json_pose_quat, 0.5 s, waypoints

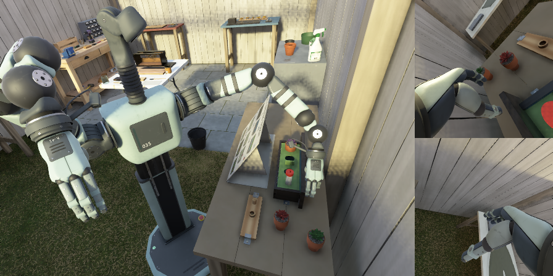R 498 -210 1396, 0 0 -100, 100 0 0, 81, tips 13 -10 103, 18 89 104, 3 90 105, -11 90 102. L 535 407 993, -2 -1 -100, -69 72 1, 62, tips 13 -2 105, 20 -77 106, 5 -76 105, -8 -34 55. Base. Camera 857 -151 1693, -71 37 -60, 53 84 -12
{"right": {"position": [0.498, -0.210, 1.396], "rotation": [0.000, -0.707, -0.707, 0.001], "gripper": 0.081, "thumb": [0.013, -0.010, 0.103], "index": [0.018, 0.089, 0.104], "middle": [0.003, 0.090, 0.105], "ring": [-0.011, 0.090, 0.102]}, "left": {"position": [0.535, 0.407, 0.993], "rotation": [0.009, 0.373, -0.928, 0.000], "gripper": 0.062, "thumb": [0.013, -0.002, 0.105], "index": [0.020, -0.077, 0.106], "middle": [0.005, -0.076, 0.105], "ring": [-0.008, -0.034, 0.055]}, "base": [0.000, 0.000, 0.000]}

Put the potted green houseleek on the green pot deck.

{"right": {"position": [0.498, -0.211, 1.396], "rotation": [0.001, -0.707, -0.707, 0.001]}, "left": {"position": [0.659, 0.306, 0.973], "rotation": [0.002, 0.507, -0.862, -0.001], "ring": [-0.008, -0.034, 0.056]}}
